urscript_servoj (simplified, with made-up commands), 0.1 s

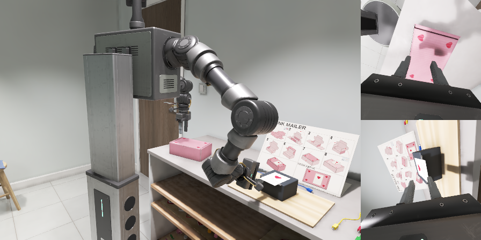R joints -38 57 -54 100 80 -9 -35, 215 -536 120, 88 -33 -34, -32 12 -94, 33. L joints 83 1 -114 88 -65 -7 89, 467 28 163, 0 0 -100, 100 4 0, 51. Torso joints 922. Base. Camera -691 -746 542, 80 55 -22, 57 -82 2
right: servoj([-0.6629, 0.9887, -0.9379, 1.7512, 1.3894, -0.1639, -0.6128])
right: rq_move(178)
left: servoj([1.4464, 0.0189, -1.9943, 1.5366, -1.1393, -0.1141, 1.5613])
left: rq_move(136)
set_torso([0.922])
set_base([0.000, 0.000, 0.0000])

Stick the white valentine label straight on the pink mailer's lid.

right: servoj([-0.6761, 0.9465, -0.8626, 1.7058, 1.3235, -0.1454, -0.5951])
left: servoj([1.4505, 0.0352, -2.0170, 1.4161, -1.1015, -0.0676, 1.4367])
left: rq_move(203)
set_base([0.000, 0.000, 0.0001])
